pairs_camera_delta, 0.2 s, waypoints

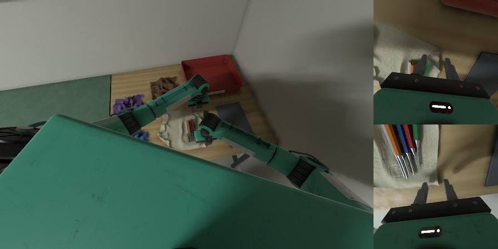R 95 95 788, 0 47 89, 98 -18 9, 40. L 59 -88 869, 0 47 88, 98 -18 10, 44. Base. Head 18 62. Camera 779, 0 -47 -88

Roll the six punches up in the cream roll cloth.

R: position x=-1 y=+5 z=+8 | L: position x=-3 y=+9 z=+12 grip=+4 | head pan=-0.1 tilt=+0.0
